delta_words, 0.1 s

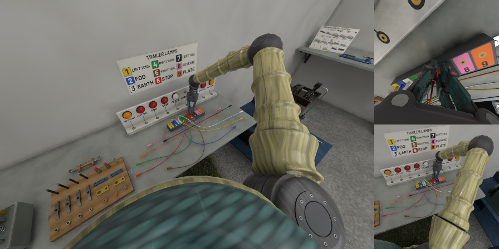R 28 683 739, -11 92 -38, 96 0 -28, 11. Base. Head -26 49. Camera 745, 0 75 66, 100 0 0

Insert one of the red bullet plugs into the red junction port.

R right 1 down 2 away 1 tipaway 0 open 10 B500500500 E501500
